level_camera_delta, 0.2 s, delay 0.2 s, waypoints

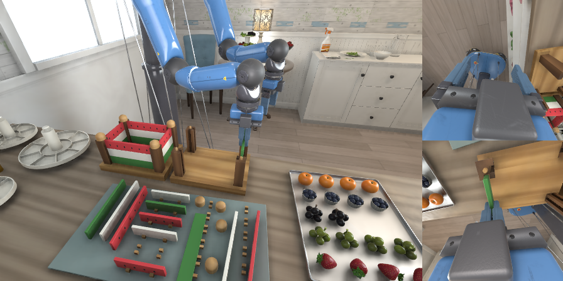R 105 386 550, 0 100 0, -98 0 22, 7. L 240 375 790, 0 100 0, -55 0 -83, 94. Base. Camera 539, 0 57 82, 100 1 0

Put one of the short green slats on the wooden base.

R500523500500501501493 L500500500 B500500500
